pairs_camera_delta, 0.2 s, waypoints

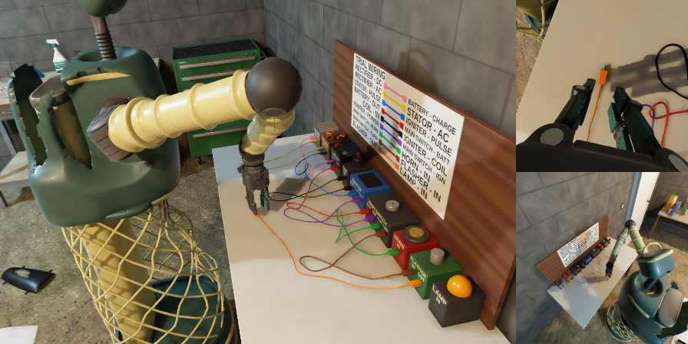R 3 118 1358, 10 86 51, 90 -29 33, 34. Base. Camera 850, -9 -86 -51

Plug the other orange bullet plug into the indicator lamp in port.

position x=-7 y=+8 z=+15 rotation rx=-0.1 ry=-1.9 rz=-0.5 | base forward=+0 left=+0 turn_left=+0.0
